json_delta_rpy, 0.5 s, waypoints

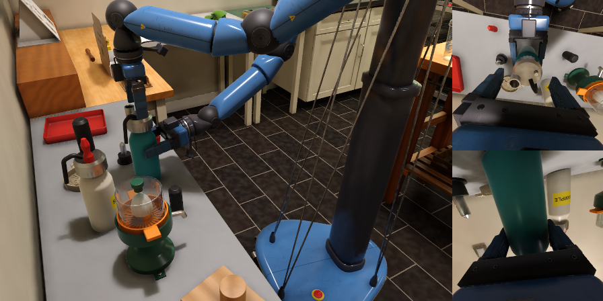R 645 -26 112, 94 31 -9, -32 95 0, 75. L 642 -26 238, 0 0 -100, -17 99 0, 94. Base. Camera 635 835 640, -22 -80 -55, -96 27 -1

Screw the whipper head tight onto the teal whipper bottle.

{"right": {"position": {"x": -0.2, "y": 0.0, "z": -0.2}, "rotation": {"roll": -0.3, "pitch": -0.1, "yaw": 0.0}, "grip": 0.69}, "left": {"position": {"x": -0.1, "y": 0.2, "z": -36.4}, "rotation": {"roll": -0.2, "pitch": 0.3, "yaw": 61.3}}, "base": {"forward": 0.0, "left": -0.1, "turn_left": 0.0}}
